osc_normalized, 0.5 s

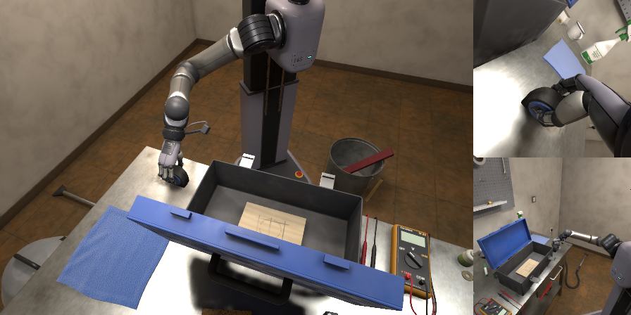R 312 -530 43, 0 0 -100, 74 -68 0, 33, tips 13 18 105, 17 65 105, 3 61 105, -10 59 102. Camera 858 -530 693, -62 22 -75, 37 93 -3

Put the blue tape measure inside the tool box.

[0.000, 0.000, 0.000, 0.000, 0.000, 0.000, 0.70, 0.014, 0.151, -0.055, 0.000, -0.101, -0.020, 0.000, -0.051, -0.019, -0.001, -0.013, -0.004]
